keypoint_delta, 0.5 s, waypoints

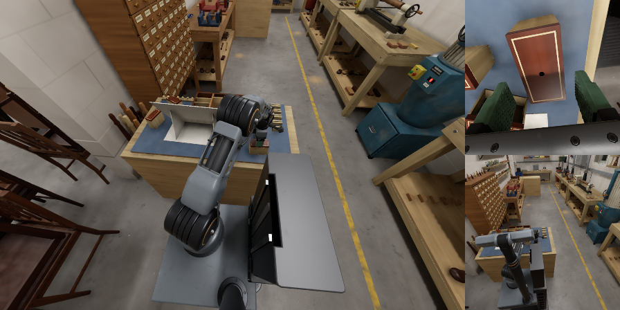R 149 658 584, 0 100 0, -3 0 -100, 75. Base. Head -86 54. Camera 1549, 0 81 58, 100 0 0

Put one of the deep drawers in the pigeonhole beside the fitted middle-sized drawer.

R508525499 B500500500
